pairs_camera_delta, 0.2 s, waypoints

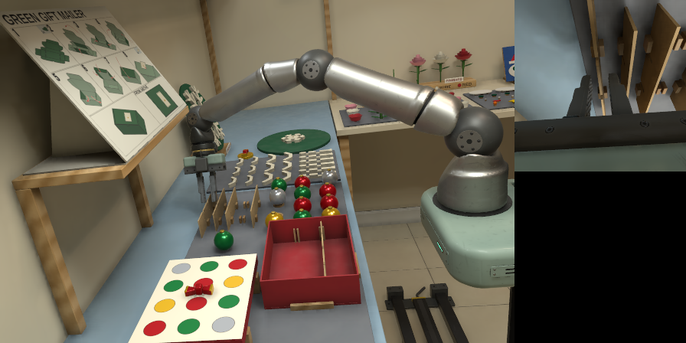R -137 75 1261, 11 99 1, 98 -10 -14, 20. Base. Camera 551, -14 -93 -35

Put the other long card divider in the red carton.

position x=+1 y=+7 z=+3 rotation rx=+0.0 ry=+0.0 rz=+0.0
